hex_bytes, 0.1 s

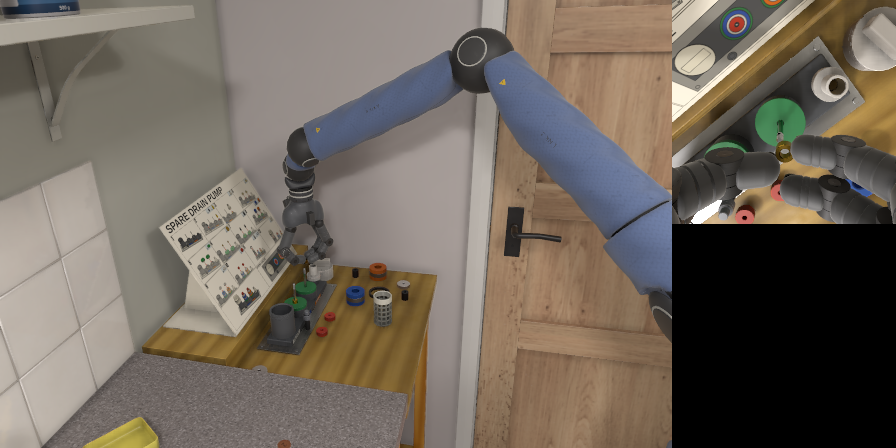R -106 667 1280, 1 100 0, 85 -1 53, 3, tips 0 -15 159, 15 14 160, -15 8 159. Base. Camera 795, -2 40 92, 100 4 0

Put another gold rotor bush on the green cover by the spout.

7F87FC8118107F181BFFF800800800800800800800800800800800800
